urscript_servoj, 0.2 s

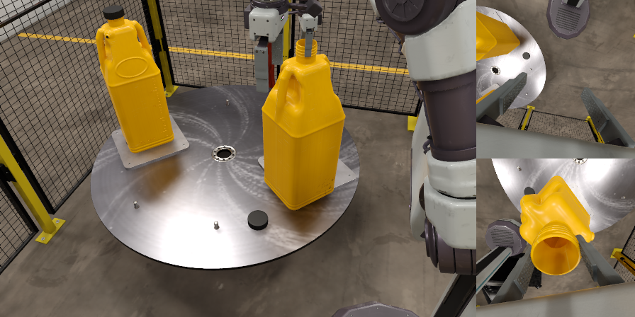R joints -47 137 -6 51 -53 61 73, 475 -648 694, 0 0 -100, 34 -94 0, 70. L joints 163 -11 -141 77 -20 82 -160, 444 -58 933, 0 0 -100, 0 100 0, 104. Torso joints 719. Camera 256 620 1326, 28 -69 -67, -94 -32 -6
servoj([-0.8264, 2.3956, -0.0997, 0.8891, -0.9226, 1.0645, 1.2751]) # right
rq_move(83) # right
servoj([2.8379, -0.1955, -2.4534, 1.3399, -0.3558, 1.4346, -2.7861]) # left
rq_move(0) # left
set_torso([0.719])

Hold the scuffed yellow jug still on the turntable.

servoj([-0.8084, 2.4056, -0.1113, 0.8931, -0.9333, 1.0717, 1.2687]) # right
rq_move(115) # right
servoj([2.8421, -0.1885, -2.4510, 1.3529, -0.3568, 1.4267, -2.7861]) # left
